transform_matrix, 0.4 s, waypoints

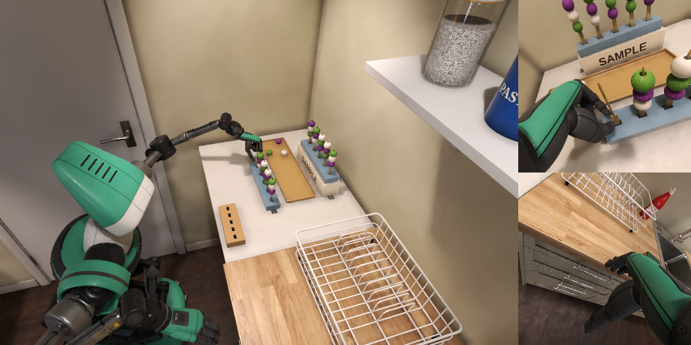R 401 -356 93, 0 0 -100, 100 0 0, 96, tips 15 -12 123, 21 106 124, 4 106 125, -13 107 122, -28 104 102. L 632 420 40, 14 -33 -93, -96 -26 -5, 5, tips 15 -32 124, 16 -59 126, 7 -44 66, -10 -42 58, -22 -41 52. Base. Camera 541 -723 988, 7 74 -67, 100 -9 0
right matrix: 0.002 1.000 -0.001 0.401 1.000 -0.002 0.000 -0.356 0.000 -0.001 -1.000 0.093; gripper: 0.096; thumb: 0.015 -0.012 0.123; index: 0.021 0.106 0.124; middle: 0.004 0.106 0.125; ring: -0.013 0.107 0.122; little: -0.028 0.104 0.102
left matrix: 0.227 -0.964 0.138 0.632 -0.907 -0.261 -0.330 0.420 0.354 -0.050 -0.934 0.040; gripper: 0.005; thumb: 0.015 -0.032 0.124; index: 0.016 -0.059 0.126; middle: 0.007 -0.044 0.066; ring: -0.010 -0.042 0.058; little: -0.022 -0.041 0.052
base: 0.000 0.000 0.000

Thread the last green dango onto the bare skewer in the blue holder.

left matrix: 0.535 -0.821 0.198 0.652 -0.762 -0.570 -0.308 0.465 0.366 0.014 -0.931 0.041; gripper: 0.032; thumb: 0.015 -0.015 0.124; index: 0.015 -0.079 0.126; middle: 0.007 -0.043 0.074; ring: -0.010 -0.041 0.064; little: -0.021 -0.039 0.058
